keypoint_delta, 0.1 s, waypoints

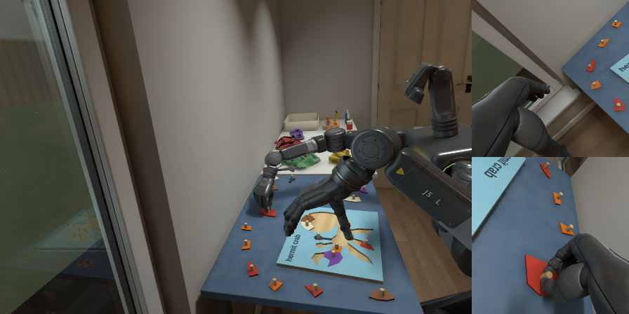R 71 617 1139, 0 100 0, -58 0 -81, 0, tips 15 35 124, 17 56 126, 7 44 70, -10 40 62, -21 39 56. L 140 357 543, 0 100 0, 89 0 -45, 96, tips 15 12 123, 21 -106 124, 4 -106 125, -13 -107 122, -28 -104 102. Base. Camera 639, -3 30 95, 99 11 0

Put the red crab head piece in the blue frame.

R499500501500500499500500499t502515495i502484494m500500499r500500499l501500500 L500499500501501501500501499 B500500500
